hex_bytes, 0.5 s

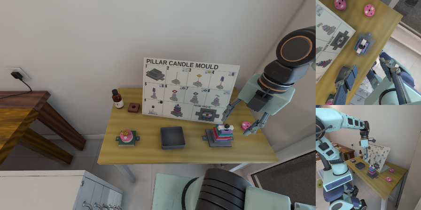R 284 395 242, 0 100 0, 71 0 -70, 70. Base. Camera 621, 0 77 64, 100 0 0

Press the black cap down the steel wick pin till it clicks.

done
